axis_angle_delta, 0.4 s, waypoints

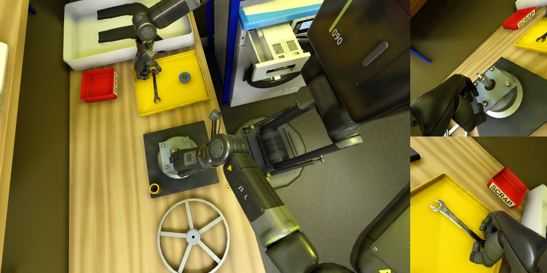R 555 -346 7, -29 5 -96, 95 10 -28, 16, tips 17 26 107, 17 70 108, 7 44 74, -10 40 66, -21 39 59. L 475 91 96, 8 -1 -100, -99 15 -8, 8, tips 17 -31 106, 18 -63 107, 7 -43 75, -10 -40 67, -21 -39 60. Base. Camera 412 222 710, -2 -31 -95, -97 23 -6

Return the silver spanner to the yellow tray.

right position: 0.4 0.0 3.1; rotation: -0.14 0.99 0.02 0.8; gripper: 1.6; thumb: 0.0 0.0 0.0; index: 0.0 -0.2 0.0; middle: 0.0 0.0 0.0; ring: 0.0 0.0 0.0; little: 0.0 0.1 0.0
left position: 0.0 0.0 0.0; rotation: -0.28 -0.31 -0.91 0.1; gripper: 0.8; thumb: 0.0 0.1 0.0; index: -0.1 0.0 0.0; middle: 0.0 0.0 0.0; ring: 0.0 0.0 0.0; little: 0.0 0.0 0.0
